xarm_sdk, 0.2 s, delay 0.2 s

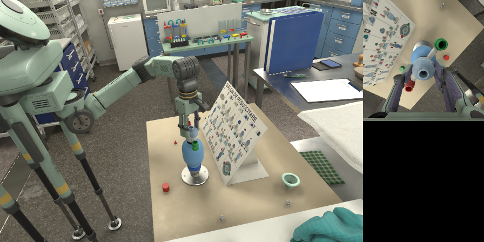R 678 -186 251, 0 0 -100, -83 -56 0, 50. Base. Camera 575 -864 767, 8 82 -57, 98 -17 -10
arm.set_servo_cartesian([677.6, -185.6, 251.0, 179.8, 0.1, -55.8])
arm.set_gripper_position(356)
base.move(0.0, 0.0, 0.0)

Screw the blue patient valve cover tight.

arm.set_servo_cartesian([677.4, -185.8, 250.9, 179.7, 0.1, -110.6])
arm.set_gripper_position(330)
